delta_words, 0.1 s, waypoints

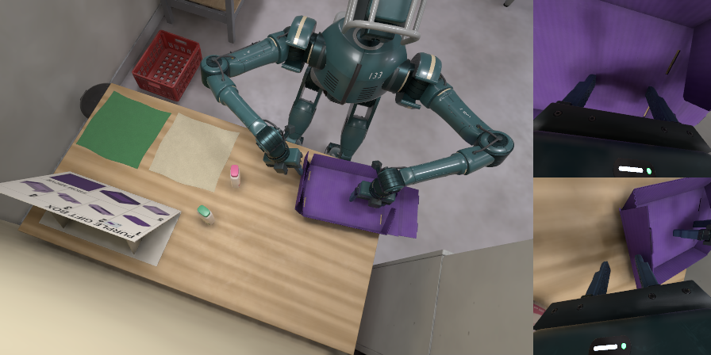R 141 975 384, 44 89 -10, 87 -45 -20, 44. L 407 1048 304, 0 100 -1, 98 0 -22, 88. Base. Camera 1883, 5 94 35, 100 -5 0

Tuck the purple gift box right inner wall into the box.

R left 17 away 1 tipleft 1 open 1 L left 16 down 15 away 6 tipaway 0 open 3 B500500500
